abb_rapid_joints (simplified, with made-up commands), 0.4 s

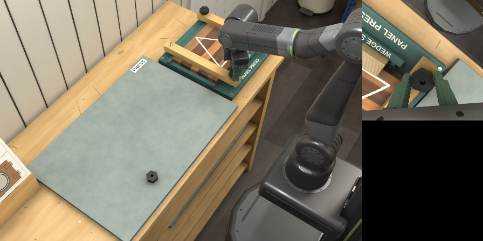R joints -2 8 100 0 72 139, 402 -52 88, 0 0 -100, -68 73 0, 35. Torso joints 305. Base. Camera -26 854 1175, 34 -48 -81, -82 -58 0
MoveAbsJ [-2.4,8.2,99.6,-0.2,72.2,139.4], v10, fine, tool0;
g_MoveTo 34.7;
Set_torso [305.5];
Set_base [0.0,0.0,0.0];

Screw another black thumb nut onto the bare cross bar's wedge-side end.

MoveAbsJ [-2.5,8.3,99.5,-0.1,72.2,163.7], v10, fine, tool0;
g_MoveTo 49.7;
Set_base [0.1,0.0,0.0];
